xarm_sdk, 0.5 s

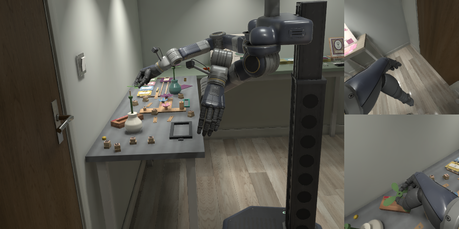R 673 -182 189, 47 55 -69, 77 -64 0, 7, tips 15 30 124, 16 61 126, 7 45 64, -10 42 57, -22 42 52. L 283 384 188, 30 -2 -96, 9 -99 4, 96, tips 15 12 123, 21 -106 124, 4 -106 125, -13 -107 122, -28 -104 102. Base. Camera 152 1458 589, 20 -93 -32, -98 -19 -6
right.set_servo_cartesian([672.5, -181.6, 189.0, 179.8, -46.5, 50.1])
right.set_gripper_position(64)
right.move_thumb(15.1, 30.5, 124.2)
right.move_index(15.7, 60.8, 125.7)
right.move_middle(6.7, 44.7, 64.2)
right.move_ring(-10.0, 42.0, 57.5)
right.move_little(-21.8, 41.6, 52.1)
left.set_servo_cartesian([283.1, 384.1, 188.5, 177.3, -17.0, 6.1])
left.set_gripper_position(850)
left.move_thumb(15.0, 12.0, 123.1)
left.move_index(21.1, -105.6, 124.2)
left.move_middle(4.0, -106.2, 125.3)
left.move_ring(-12.6, -106.9, 121.5)
left.move_little(-28.1, -104.4, 102.2)
base.move(0.0, 0.0, 0.0)

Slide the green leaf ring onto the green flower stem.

right.set_servo_cartesian([663.3, -80.3, 242.7, 179.5, -46.8, 45.2])
right.set_gripper_position(0)
right.move_thumb(15.3, 38.6, 121.9)
right.move_index(17.2, 51.2, 123.4)
right.move_middle(6.6, 44.7, 64.2)
right.move_ring(-10.5, 41.6, 58.1)
right.move_little(-21.4, 41.6, 52.0)
left.set_servo_cartesian([283.1, 384.4, 188.3, 177.3, -17.0, 6.1])
